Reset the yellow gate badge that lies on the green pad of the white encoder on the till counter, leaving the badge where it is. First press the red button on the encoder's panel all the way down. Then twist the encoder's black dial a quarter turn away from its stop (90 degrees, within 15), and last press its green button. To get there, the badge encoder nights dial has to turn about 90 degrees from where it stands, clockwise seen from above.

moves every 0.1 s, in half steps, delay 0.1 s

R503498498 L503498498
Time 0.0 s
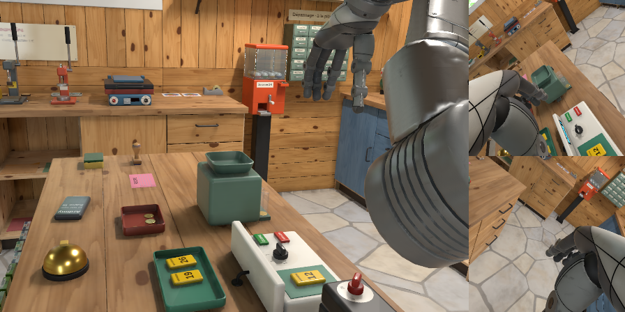C516 R644527479500600500469500595104t509490633i525612635m507613635r489613631e739498467 L544524418500600500531500405104t509510633i525388635m506387635r489387631e545526323

Li499500500m500502500
Li497500500m499521498r499511501
Li494500500m498547484r499545493
Li493500500m500557458r500562468
Lm502539455r501551444
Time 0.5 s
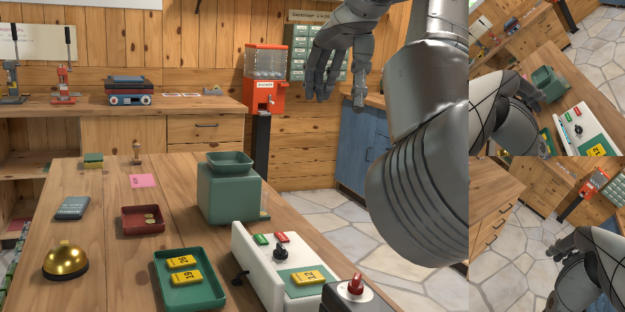C516 R644527479500600500469500595104t509490633i525612635m507613635r489613631e739498467 L544524418500600500531500405093t509510633i521388635m505414631r488407632e545526323

Lm502515470r502521452
Lm501503488
Lm500501494r500500493
Lt500498501i499501500m500500495
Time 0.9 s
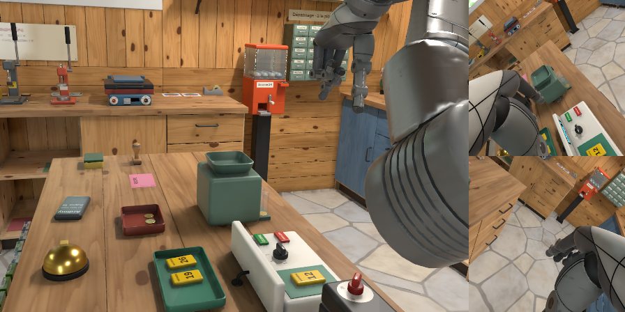C516 R644527479500600500469500595104t509490633i525612635m507613635r489613631e739498467 L544524418500600500531500405073t509510633i517389635m507453585r489456574e545526323

Lt501494501i500504501
L503502500t502491500i500506500
Lt502490500i500507499
Li500507499
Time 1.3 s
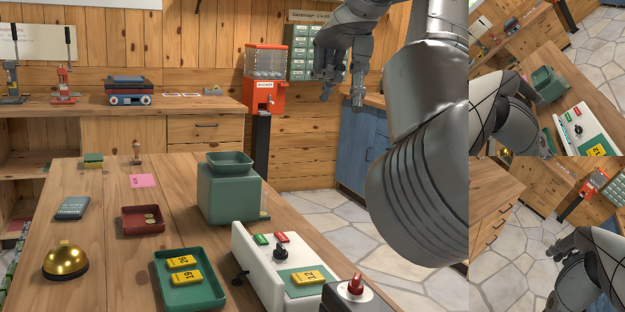C516 R644527479500600500469500595104t509490633i525612635m507613635r489613631e739498467 L544524418500600500531500405064t510504635i516395636m507453580r489457572e545526323

Lt501495499i500507499
Lt501493500i500509500
Lt502491500i500510500
Lt502490500i500510500
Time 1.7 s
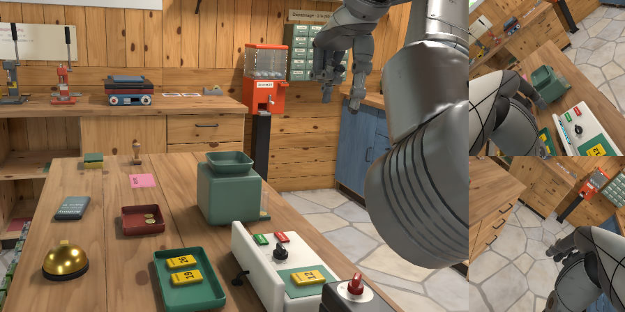C516 R644527479500600500469500595104t509490633i525612635m507613635r489613631e739498467 L544525419500600500531500405049t511495634i516406635m507453580r489457572e545526323

Lt502490500i500510500
L508496497t502489500i500511500
Lt502491500i500511500
L505496497t501493500i500511500
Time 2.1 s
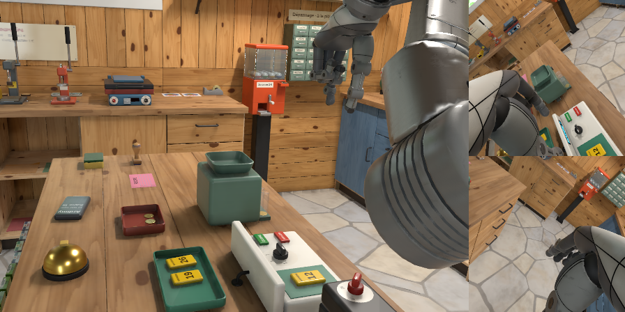C516 R644527479500600500469500595104t509490633i525612635m507613635r489613631e739498467 L544525419500600500531500405029t513482634i516420635m507453580r489457572e545526323

Lt501493500i500504500
Lt501492501i500505500
Lt500498500i501506499r500500499
L502500499500498500500t500502500i500501500
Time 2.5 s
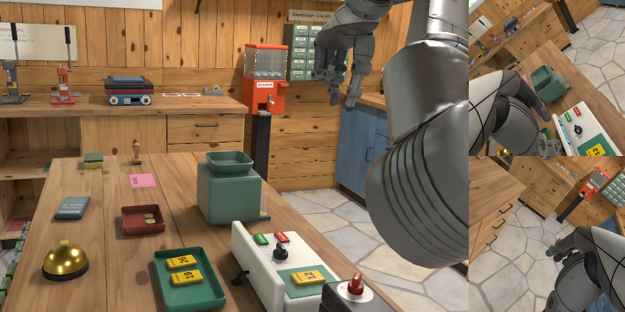C516 R644527479500600500469500595104t509490633i525612635m507613635r489613631e739498467 L544524418500600500531500405015t515472634i517429635m507453580r489457572e545526323

L496508501499494498500t500499500i499500500
L487520506499490496500t501496500
L480530509499484491500t501495500e493516507
L473542514497478490500t501488497i502512497m500500499r500499499e489524515
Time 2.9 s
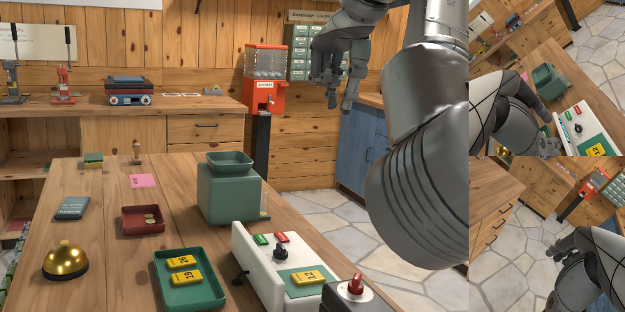C516 R644527479500600500469500595104t509490633i525612635m507613635r489613631e739498467 L543527419502600499535499406012t515470634i516431635m507453580r489457571e545527323

L468554520496472488500t500499500i500501500m499500500r500499500e487530516
L466566524496468488500t500497499i500503499m499500500e486532522
L468574530495464489500t499504501i499494501m500500501r500500501e487530524
L469582536495462489500e486534532
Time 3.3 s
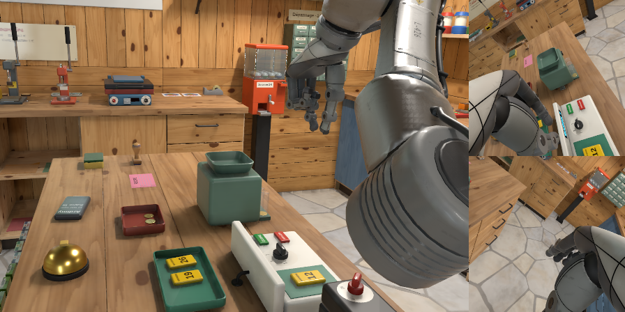C516 R644527479500600500469500595104t509490633i525612635m507613635r489613631e739498467 L536538423511599498551493415004t516465633i517436634m506453580r489456571e542533327

L474588543493462490500e485540540
L480596548493462490500e485542548
L488600553494462495500i500499501e488534555
L496598557493464500500e490532561
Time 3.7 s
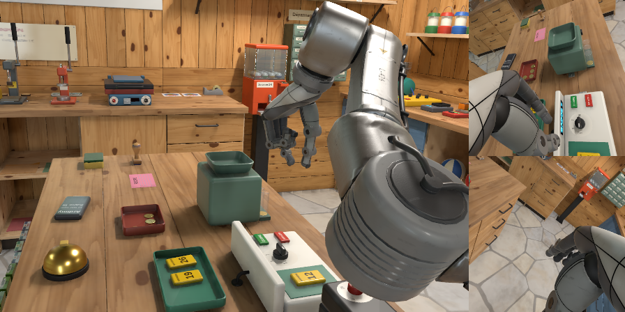C516 R644527479500600500469500595104t509490633i525612635m507613635r489613631e739498467 L530556432521598497571483432008t516467634i517432635m507453581r489456571e539540335

L505592558492466503500e492530567
L513586560495468506500e494526568
L517582559497472510500e498520566
L519572555496476512500e500516566
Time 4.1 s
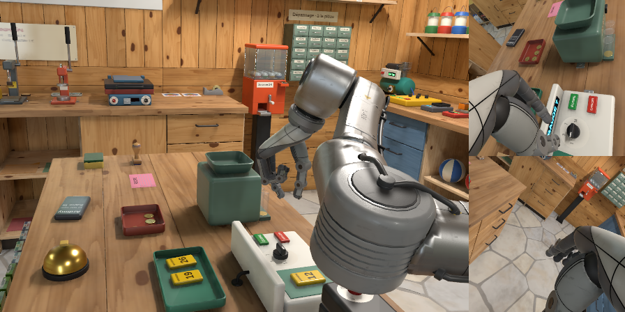C516 R644527479500600500469500595104t509490633i525612635m507613635r489613631e739497467 L530576445521598496586480453008t516467634i517432636m507453581r489456571e538545347

L522562551499478516500e502510562
L524552547500482517500e505504563
L523542540502486516500e505502553
L519534533503488515500e508498549
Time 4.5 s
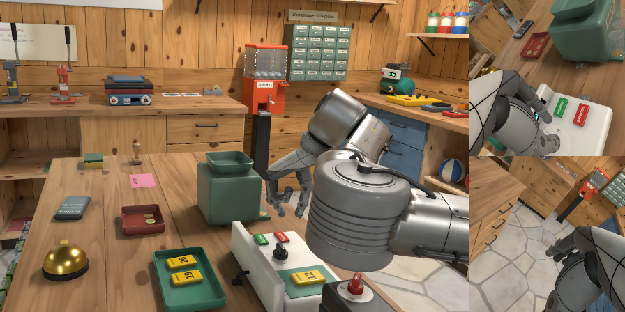C516 R644527479500600500469500595104t509490633i525612635m507613635r489613631e739497467 L533591456512599497594487468008t516467634i517432636m507453581r489456571e538547360

L517526527503490515500e506500540
L513518522504492512500e506498533
L512510516503496508500e505498524
L509506509502498506500e504502519
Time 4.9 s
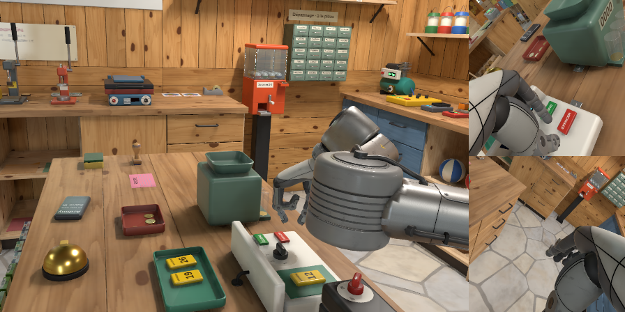C516 R644527479500600500469500595104t509490633i525612635m507613635r489613631e739498467 L536597463503600499597497475008t516467634i517432636m507453581r489456571e539546368

Le501502509
hold
hold
hold
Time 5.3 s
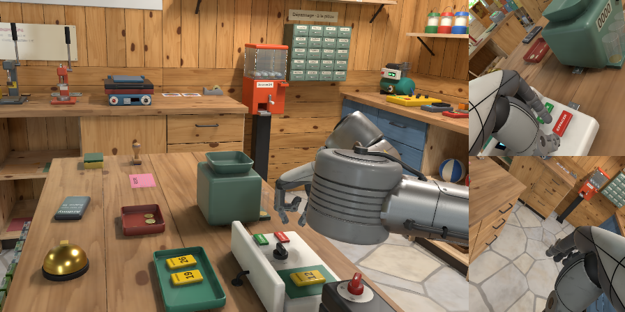C516 R644527479500600500469500595104t509490633i525612635m507613635r489613631e739498467 L536598464500600500597500476008t516467634i517432636m507453581r489456571e540546370

L502506506
L498514511
L500518510
L501518502
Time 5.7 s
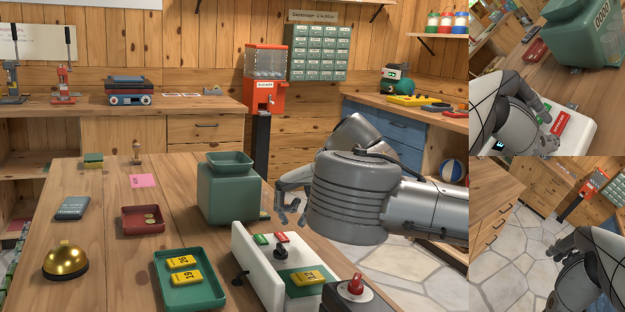C516 R644527479500600500469500595104t509490633i525612635m507613635r489613631e739498467 L536600465500600500597500476008t516467634i517432636m507453581r489456571e540547371

L503518498
L503516498
L503516498
L502516499
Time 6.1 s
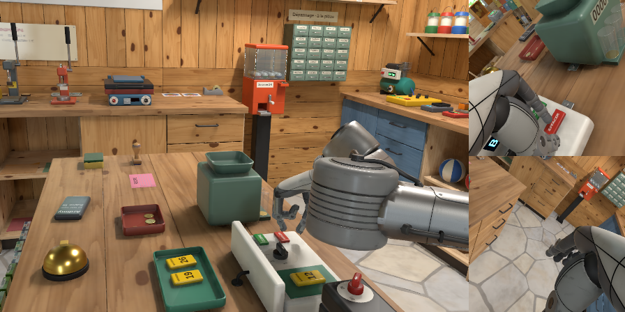C516 R644527479500600500469500595104t509490633i525612635m507613635r489613631e739498467 L536604466500600500597500476008t516467634i517432636m507453581r489456571e540549371

L502516499
L502514499
L503508498
hold
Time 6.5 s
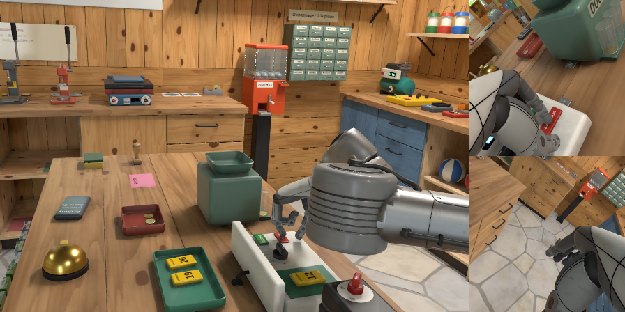C516 R644527479500600500469500595104t509490633i525612635m507613635r489613631e739498467 L536607466500600500597500476008t516467634i517432636m507453581r489456571e540551371

Li499499500
hold
L503504498499498498500
L503498498499496498500
L503488498497492500500
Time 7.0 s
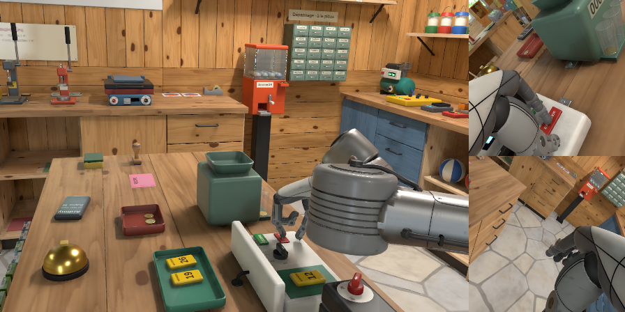C516 R644527479500600500469500595104t509490633i525612635m507613635r489613631e739498467 L536607466500600501597500476008t516467634i516432635m507453581r489456571e540551372

L502468496498484501500
L501450492500476500500
L497454478500472500500
L488470462500472500500e499482491
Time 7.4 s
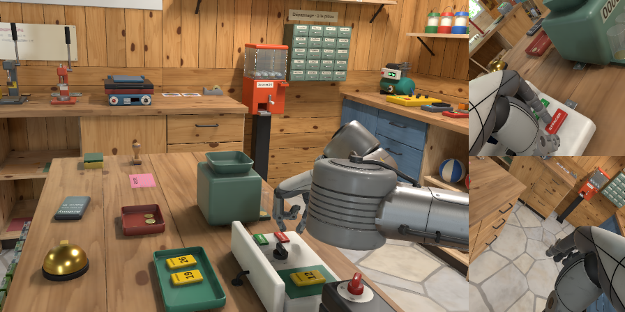C516 R644527479500600500469501595104t509490633i525612635m507613635r489613631e739498467 L536602465500600500599500487009t516467634i516431636m507453581r489456571e541549374

L482484451500472500500
L482492447500474500500
L483498446497474500500
L483500448497472500500
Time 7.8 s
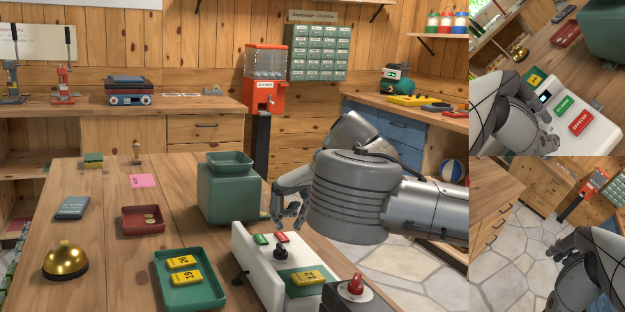C516 R644527479500600500469500595104t509490633i525612635m507613635r489613631e739498467 L532598456500600501600500506009t516467634i516431636m507453581r489456571e540546369

L487506458498474501500
L491514467500480500500
L496520481500484500500
L499520491498488501500i500502500
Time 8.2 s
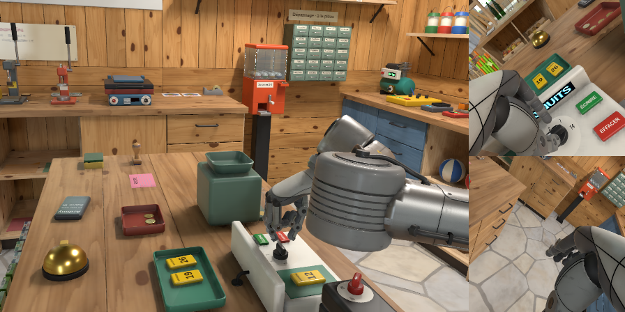C516 R644527479500600500469500595104t509490633i525612635m507613635r489613631e739498467 L529600447500600500597500524009t516467634i516431636m507453581r489456571e539546365

L502516499498492501500t501497501i501506500
L503510500500494500500
Lt501496500i501506500
L503498498t501494500i501506500
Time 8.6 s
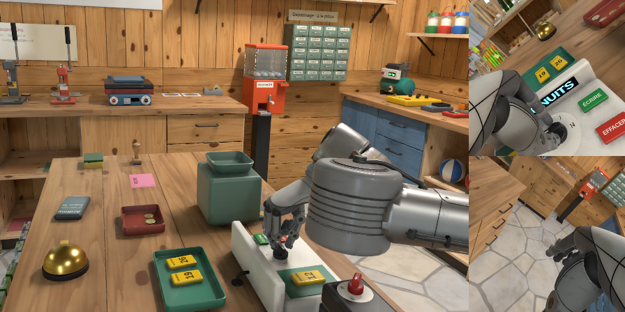C516 R644527479500600500469501595104t509490633i525612635m507613635r489613631e739498467 L528604447500600500595500531004t516465635i517436636m507453581r489456571e539548366

Li500504500
Lt501495500i500500499
Lt501487495i502516494m500500498r500500499
Lt503473488i506530486m500500496r500500497
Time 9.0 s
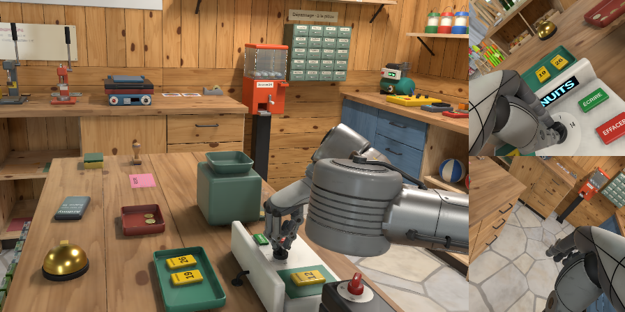C516 R644527479500600500469500595104t509490633i525612635m507613635r489613631e739498467 L528604446500600500595500531000t517461635i517438636m507453581r489456571e539548366

L503496498500502500500t504464480i508540477
L503496498500512500500t504464481i508538478m500500497r500500497
L503496498500524500500t504464481i508538478m500500497r500500497
L503496498500548500500t504464481m500500497r500500497
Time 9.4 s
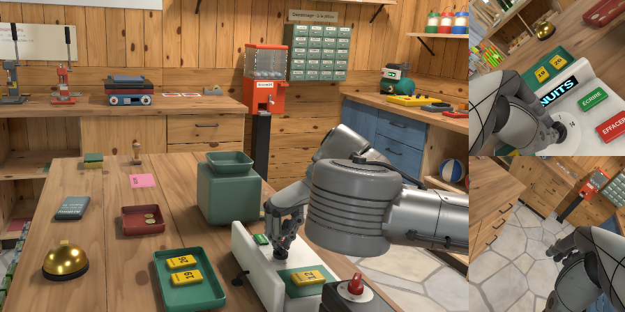C516 R644527479500600500469501595104t509490633i525612635m507613635r489613631e739498467 L528604446500600500596500528000t517460634i518440636m507453576r489456568e539548365

L502496499500570500500t504464482m500500497r500499497e495476445
L502496499500580500500t504464482m500500497r500499497
L503496498502582499500t504464482m500500497r500499497
L503496498502584499500t504464481m500500497r500499497
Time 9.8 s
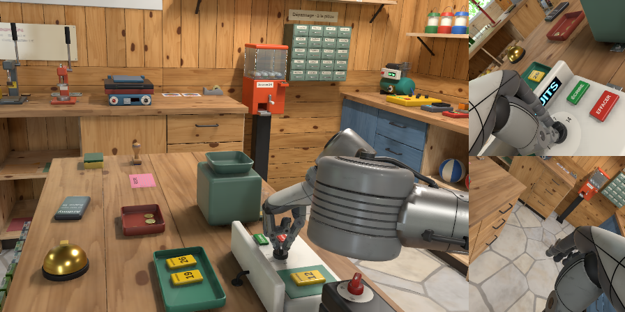C516 R644527479500600500469500595104t509490633i525612635m507613635r489613631e739497467 L528604447500600499599500485000t517460634i517440636m507453573r489455564e538543355

L503496498502584499500t504464482m500500497
L503496498502582499500t504464482m500499497r500499498
L503496498502582499500t504464482
L503496498502576499500t504464482
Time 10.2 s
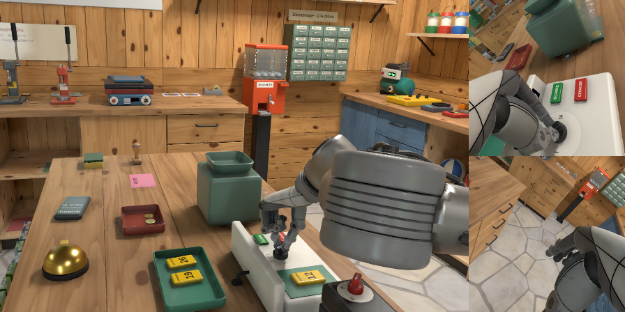C516 R644527479500600500469501595104t509490633i525612635m507613635r489613631e739497467 L528604447499600499573500432000t517459634i517440636m507452569r489454561e539537341

L503496498502564499500t504464482
L503496498500546497500t504464481
L503496498500528497500t503472488i506530485
L503496498502514499500t501490497i502511496
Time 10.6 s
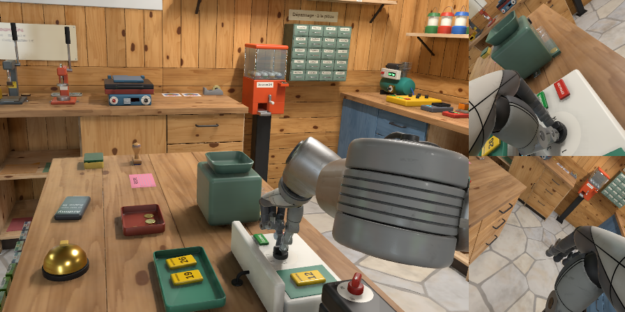C516 R644527479500600500469500595104t509490633i525612635m507613635r489613631e739497467 L528604447499600499535500406000t517459634i517440636m507452568r489454560e540534336

L503494498t500501500i500499500
hold
hold
Lt500500499i500500499
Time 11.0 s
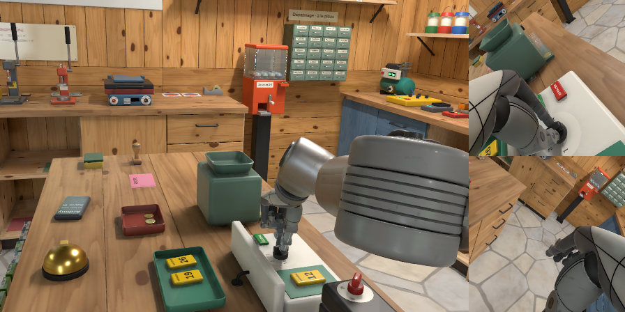C516 R644527479500600500469500595104t509490633i525612635m507613635r489613631e739497467 L528604447500600500529500404001t517461634i517437636m507452568r489454560e541533335

Lt500503499i500498499
L503496498t499507500i499494499m500501503r500501503
L503494498i499493500m500500505r500501506
L503488498t499503501i499496500m500503506r500501506
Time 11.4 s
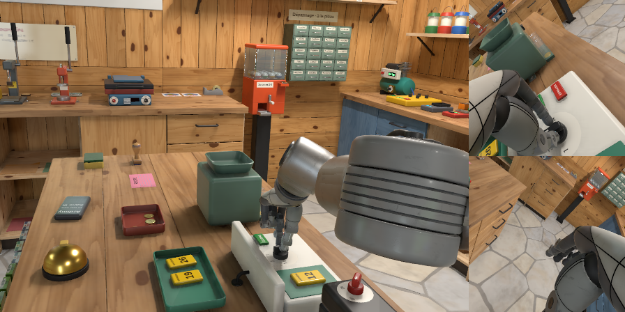C516 R644527479500600500469500595104t509490633i525612635m507613635r489613631e739497467 L528604447500600500529500404005t516464633i517435635m507452569r489454561e541533335

L502480499m500501507r500501506
L500474503i500501500m500499504r500501505
L493474515m500499504r500501504
L486480525
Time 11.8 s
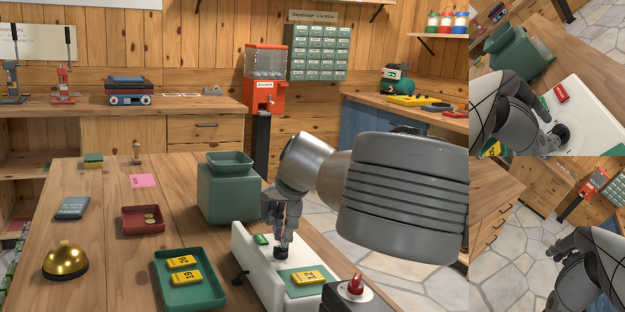C516 R644527479500600500469500595104t509490633i525612635m507613635r489613631e739497467 L528600447500600500529500404009t516468634i516431635m507453577r489456569e541532335

L480490531m500500502
L478496535m500500502
L478498535e494514543
L480500531e495516541
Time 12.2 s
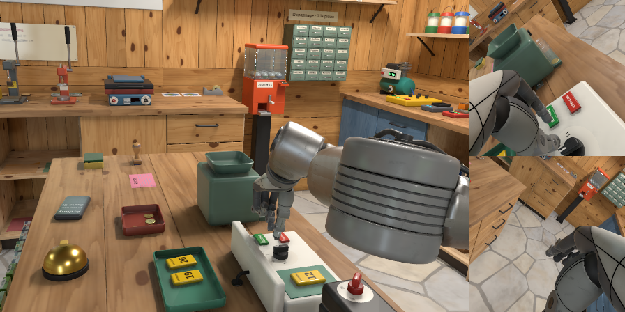C516 R644527479500600500469500595104t509490633i525612635m507613635r489613631e739497467 L524598453500600500529500404009t516468634i517431635m507453579r489456571e539535341

L487508524e496516532
L492520513e496518525
L496518505
L503512500
